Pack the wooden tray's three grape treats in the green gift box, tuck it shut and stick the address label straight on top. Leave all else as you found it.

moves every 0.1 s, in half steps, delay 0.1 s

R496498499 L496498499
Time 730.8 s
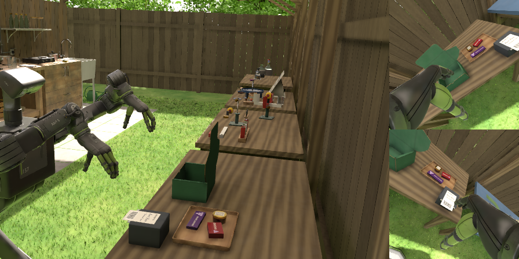C515 R424625566501600500596500472096t515488623i521606624m504606625r487607622l472604602e373591502 L446606645500600500404500527096t515512623i521394624m504394625r487393622l472396602e403594716

R496492499 L496492499
R498478500e500482500 L498478498e500482500
R498462498e500466500 L498460498e500464498
R498450498e500456500 L496450498e500456498
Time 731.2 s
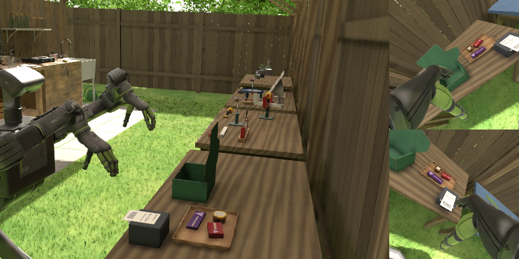C515 R424622567500600500596500472096t515488623i521606624m504606625r487607622l472604602e373589502 L446603645500600499404500527096t515512623i521394624m504394625r487393622l472396602e403593716

R496450498e500456500 L496450499e500456498
R496454499e500456500 L496452499e500456500
R498456500e500456500 L496454498e500456500
R498462500e500460500 L496462498e500460502
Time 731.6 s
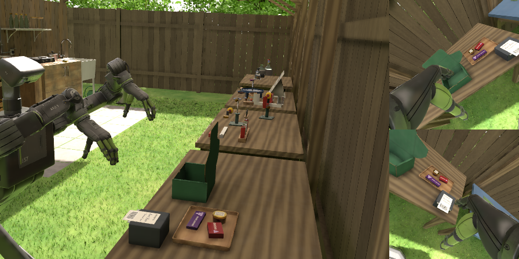C515 R424612566500600500596500472096t515488623i521606624m504606625r487607622l472604602e373580502 L445593645500600500404500527096t515512623i521394624m504394625r487393622l472396602e403583716

R498476500e500470498 L498476498e499472504
Re501488496
R496498498
R496498498
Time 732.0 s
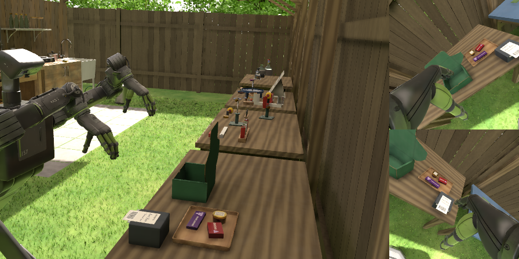C515 R424608567500600500596500472096t515488623i521606624m504606625r487607622l472604602e373573502 L446589645500600500404500527096t515512623i521394624m504394625r487393622l472396602e403577716

hold
hold
B501503503
B506511511
B512523522
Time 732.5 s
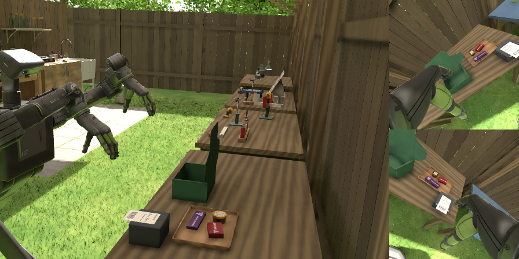C515 R424608567500600500596500473096t515488623i521606624m504606625r487607622l472604602e373573502 L445589645500600500404500527096t515512623i521394624m504394625r487393622l472396602e403577716

B518535533
B523544542
B526551548
B527555552
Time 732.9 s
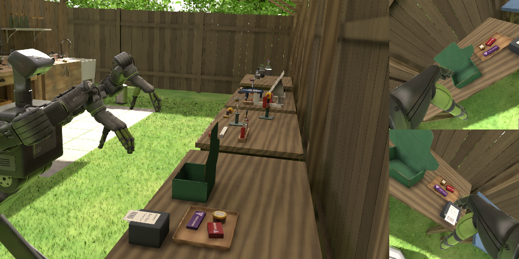C515 R437608587501600501598499481096t515488623i521606624m504606625r487607622l472604602e393573518 L452588667500600500402500518096t515512623i521394624m504394625r487393622l472396602e403578734

B527557554
B526554552
B524550548
B521542541
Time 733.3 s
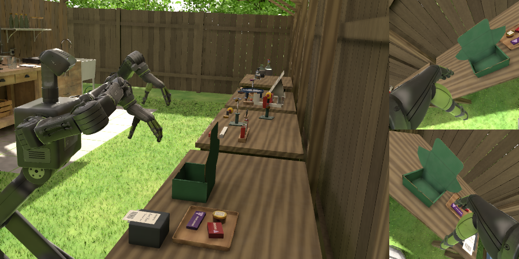C515 R458608625500600500600500497096t515488623i521606624m504606625r487607622l472604602e424573550 L459589707500600500400500503096t515512623i521394624m504394625r487393622l472396602e400577765

B517533532
B511521520
B505509509
hold
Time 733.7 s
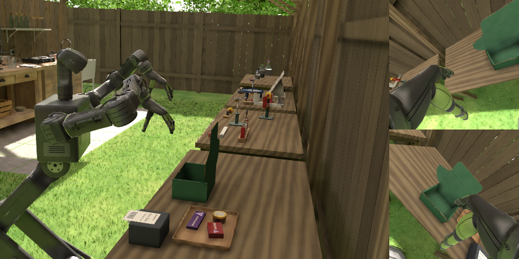C515 R467608651500600500600500507096t515488623i521606624m504606625r487607622l472604602e440573571 L460589733500600499400500493096t515512623i521394624m504394625r487393622l472396602e396577783

hold
hold
hold
hold
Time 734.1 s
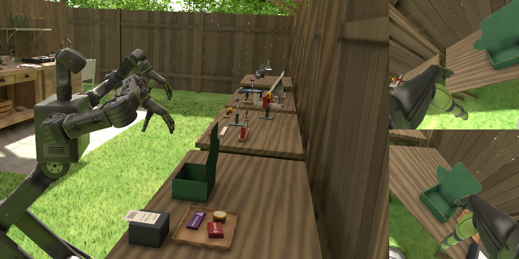C515 R466608649500600501600499507096t515488623i521606624m504606625r487607622l472604602e441573572 L459588730500600500400500493096t515512623i521394624m504394625r487393622l472396602e395577783

hold
hold
hold
hold
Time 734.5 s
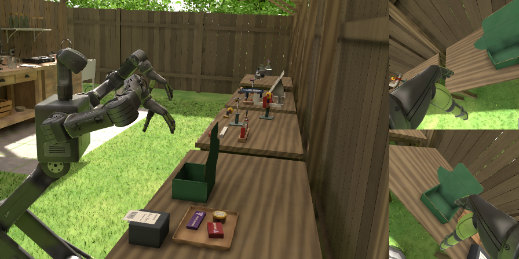C515 R467608651500600500600500507096t515488623i521606624m504606625r487607622l472604602e441573573 L460589732500600499400500492096t515512623i521394624m504394625r487393622l472396602e395577784

R508510473503508504500t500504501i500496501m500495500r500495500l500497502 L519508492509512495500t500496501i500504501m500505500r500505500l500503502
R519522444505516509500t500512501i500488501m500488500r500488500l500491505 L544522488517524490500t500489501i500512501m500512500r500512500l500509505
R531534413511524511500t500511501i500487501m500488500r500488500 L567532478526534485500i500513501m500512500r500512500
R540540394516532514500t500513500i500488500m500488500r500488500l501491504 L582538472529540482500t500487500i500512500m500512500r500512500l501509504
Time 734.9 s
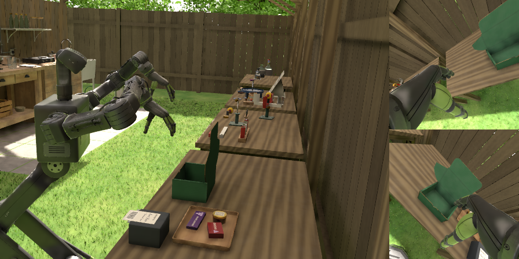C515 R468610646497600502600503502093t515493624i521600626m504601625r488601622l472601604e440576568 L465591732504600506400504501093t515508624i521400626m504399625r488399622l472399604e397578783

R545546385520536515500t500512500i500489500m500488500r500488500l501491503 L591542467521538479500t500488500i500511500m500512500r500512500l501510503
R549546387523536513500t500512500i500489500m500488500r500488500l501491502e444548420 L595542468511530475500t500487500i500511500m500512500r500512500l501509502e534522488
R550550392523532509500t500507500i500497500m500498500r500494500l500493501 L595542466497520473500t500487500i500511500m500512500r500512500l500513501e532524488
R554552398520526505500t501521498i500490499m500495499r500496500l500495500 L591538463485512476500t500494500i500501500m500501500r500505500l500505500
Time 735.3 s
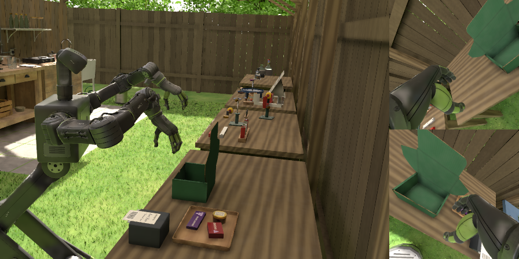C515 R478620623489598518597515478062t515508624i521584626m504585625r488585622l473589609e430587550 L485600726521596518405516528062t515492624i521416626m504415625r488414622l473412609e406582780

R557558403510518499500t500505500i500497500m500498500 L587536463473504478500t501480497i500509499m500504499r500505500l500505500
R560562407501510494500t501518497i500488499m500491499 L583532464464498481500t500497500i500503500m500504500l500502500
R563566417487502490500t499491500i500503500m500499500 L566524470466496485500t501488498i500509499m500506499
R566568428477494489500 L543514477473496488500t499507501i500499500m500503500
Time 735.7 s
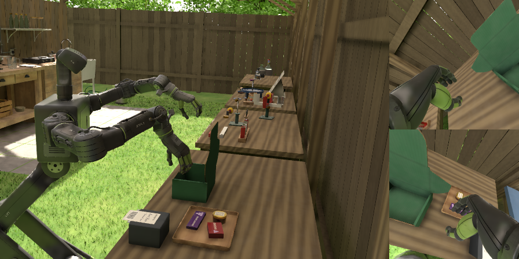C515 R491633602492595528593518467043t516521624i521577625m504581625r488582622l473583609e421596541 L505608718536593502410535528038t516476623i521424625m504421625r488422622l473420609e413589777

R567570438469490488500t499488501 L521506491483496494500i500499500
R565568450467490490500
R555554465473494492500e530510520
R542538475480498495500
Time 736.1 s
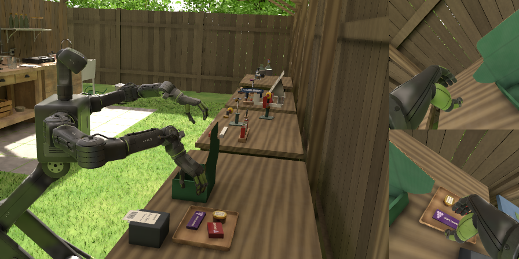C515 R506648587498600509595505469053t515513624i521581625m504581625r488582622l473583609e423601542 L511610714541591491412542521043t515482624i521424625m504424625r488423622l473421609e415592776

R522516489
R506504499496500498500 L498496500
hold
R498496504
